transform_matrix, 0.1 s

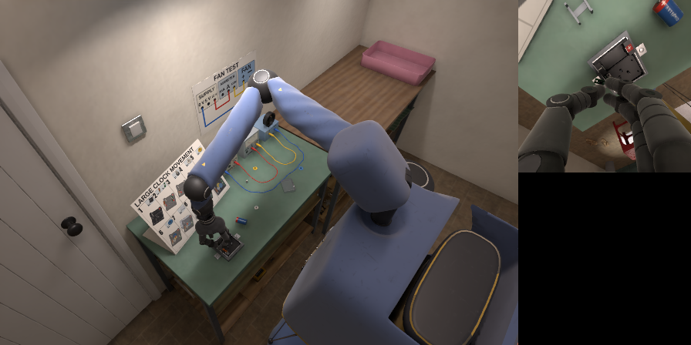R 543 107 84, -10 -3 -99, -61 -79 9, 0, tips 0 -10 176, 15 10 178, -15 9 177. Base. Camera 2 434 1233, 44 -48 -76, -74 -68 -1
matrix: 0.789 -0.606 -0.100 0.543 -0.611 -0.791 -0.032 0.107 -0.060 0.086 -0.994 0.084; gripper: 0.000; thumb: 0.000 -0.010 0.176; index: 0.015 0.010 0.178; middle: -0.015 0.009 0.177
base: 0.000 0.000 0.000

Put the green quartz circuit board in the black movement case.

matrix: 0.676 -0.727 -0.117 0.538 -0.733 -0.680 -0.012 0.084 -0.071 0.094 -0.993 0.082; thumb: 0.000 -0.008 0.175; index: 0.015 0.006 0.177
